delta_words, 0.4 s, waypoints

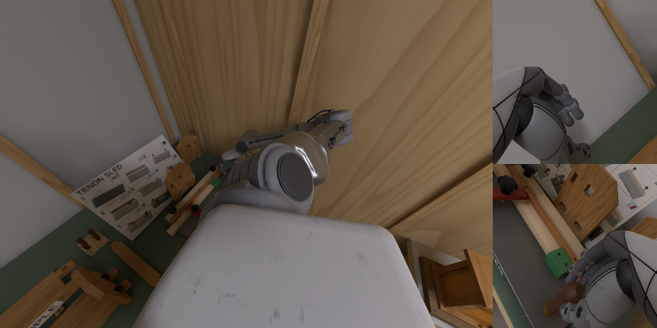R -85 662 586, 2 100 -1, -100 2 1, 23, tips 15 31 133, 26 70 135, 6 71 134, -11 47 60. L -649 389 -99, -29 91 28, 66 41 -63, 32, tips 15 -27 134, 25 -75 135, 7 -74 135, -11 -75 131. Base. Head -81 46. Camera 1591, 0 72 70, 100 0 0

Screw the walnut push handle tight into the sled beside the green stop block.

R right 0 tipaway 1 cw 43 close 15t502537484i497483494m499481492r500499500 L right 1 up 1 away 1 tipaway 0t500499500 B500500500 E501500
